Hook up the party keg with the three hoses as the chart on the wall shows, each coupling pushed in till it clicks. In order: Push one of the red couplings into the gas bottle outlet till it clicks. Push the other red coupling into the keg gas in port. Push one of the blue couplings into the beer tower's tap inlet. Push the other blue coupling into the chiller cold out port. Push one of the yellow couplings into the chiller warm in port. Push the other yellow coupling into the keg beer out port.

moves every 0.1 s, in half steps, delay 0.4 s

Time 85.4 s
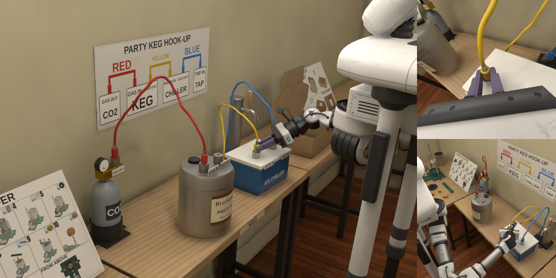C521 R550668658414551491489500599018e677635614

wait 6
R500500500500500500527
hold
hold
hold
hold
hold
R504498499
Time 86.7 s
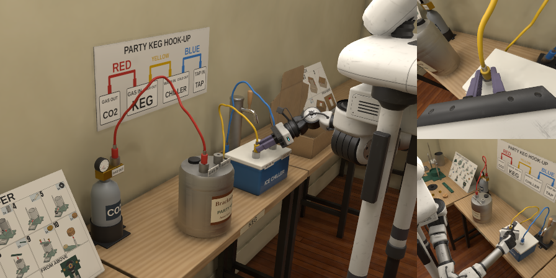C521 R550668658414551491489500599035e677635614

R528486498504492499500
R555470498511482499500
R567458493518466495500
R561452485525452493500
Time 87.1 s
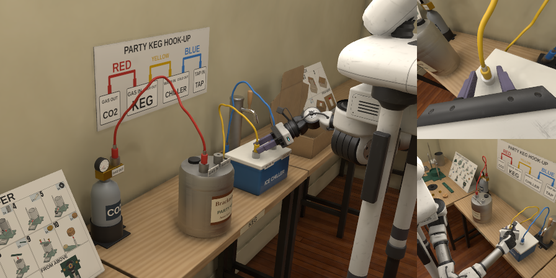C521 R550668658414551491489500599045e677635613

R544450478527442494500
R529452473528440496500
R514454469528440496500
R504456466528440496500
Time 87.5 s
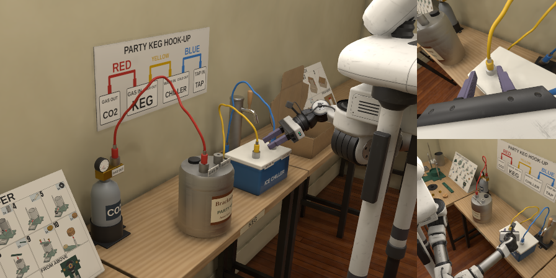C521 R562660656419555479469489594045e679634611

R493458467528438498500
R488462471526438497500
R479464473525440499500
R474466475525440499500
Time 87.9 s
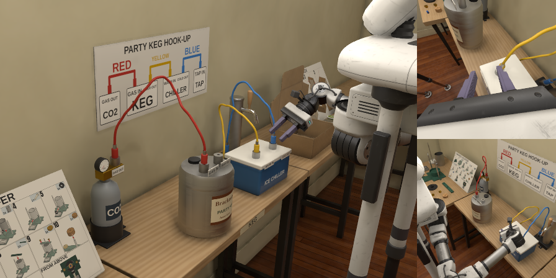C521 R566651650434563460433474570045e675628617

R470470476525438499500
R464474481525438499500
R459480483523440499500
R455482489523440501500
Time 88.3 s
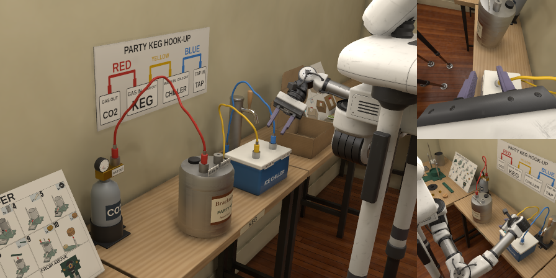C521 R562643645454572448411465530045e664621628

R453490490523438501500e410460542
R450496491521438500500e413434530
R447504494520438498500e409422523
R446510498519438500500e410422514
